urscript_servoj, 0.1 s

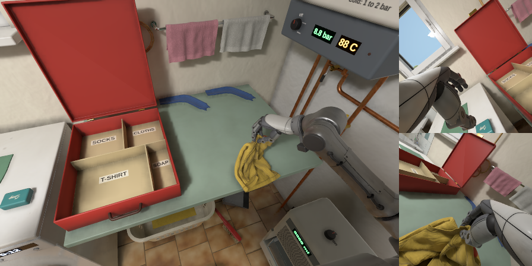R joints 2 48 -1 130 58 -64 -2, 538 -328 136, 20 15 -97, 79 56 25, 0, tips 18 48 132, 25 63 135, 7 61 135, -11 56 131. L joints 62 122 -106 136 -30 -32 129, 460 481 253, 42 6 -91, -90 -11 -42, 70, tips 12 -8 134, 25 -94 136, 7 -94 136, -11 -94 132. Torso joints 798. Base. Head -12 46. Camera 131 -16 648, 68 -14 -72, -20 -98 0
servoj([0.0320, 0.8412, -0.0240, 2.2604, 1.0124, -1.1183, -0.0398]) # right
rq_move(255) # right
set_thumb([0.018, 0.048, 0.132]) # right
set_index([0.025, 0.063, 0.135]) # right
set_middle([0.007, 0.061, 0.135]) # right
set_ring([-0.011, 0.056, 0.131]) # right
servoj([1.0788, 2.1332, -1.8578, 2.3667, -0.5177, -0.5534, 2.2585]) # left
rq_move(84) # left
set_thumb([0.012, -0.008, 0.134]) # left
set_index([0.025, -0.094, 0.136]) # left
set_middle([0.007, -0.094, 0.136]) # left
set_ring([-0.011, -0.094, 0.132]) # left
set_torso([0.798])
set_base([0.000, 0.000, 0.0000])
set_head([-0.2024, 0.8007])

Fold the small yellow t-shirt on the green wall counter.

servoj([0.0182, 0.8397, -0.0135, 2.2613, 1.0194, -1.1042, -0.0527]) # right
set_thumb([0.020, 0.070, 0.121]) # right
set_index([0.022, 0.045, 0.128]) # right
set_middle([0.006, 0.053, 0.131]) # right
servoj([1.0782, 2.1321, -1.8571, 2.3667, -0.5160, -0.5547, 2.2569]) # left
rq_move(85) # left
set_thumb([0.011, -0.008, 0.134]) # left
set_index([0.025, -0.093, 0.136]) # left
set_base([0.000, 0.000, -0.0005])
